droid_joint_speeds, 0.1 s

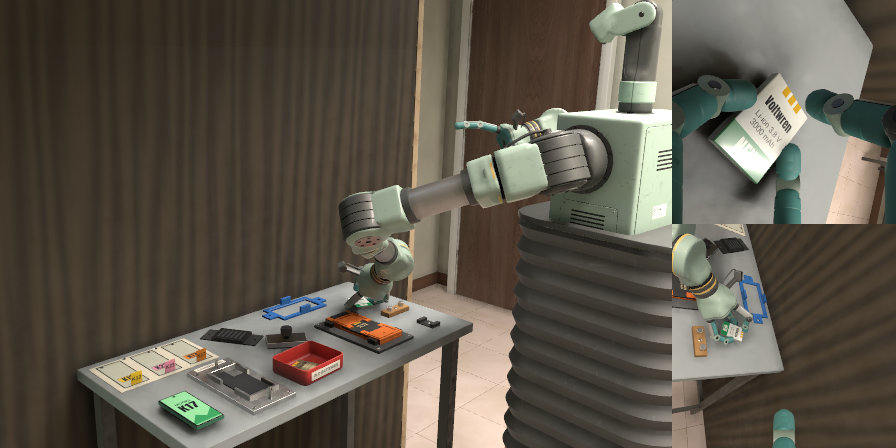R joints 47 40 -25 131 -124 75 -115, 469 -61 391, 41 85 -32, 91 -39 13, 142, tips 0 -82 147, 71 41 147, -71 41 147. L joints 67 38 -109 95 17 -49 -75, 618 172 25, 74 -20 -64, 62 -17 77, 40, tips 0 24 144, 27 -12 145, -28 -12 145. Torso joints 490. Camera -660 1285 648, 75 -61 -25, -63 -78 1

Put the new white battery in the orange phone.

[0.00, 0.00, 0.00, 0.00, 0.00, 0.00, 0.00, 0.00, 0.000, 0.000, 0.000, 0.000, 0.000, 0.000, 0.000, 0.000, 0.000, 0.04, 0.01, 0.00, 0.06, 0.06, -0.05, -0.01, 0.82, 0.000, 0.000, 0.000, 0.000, 0.000, 0.000, 0.000, 0.000, 0.000, 0.000]
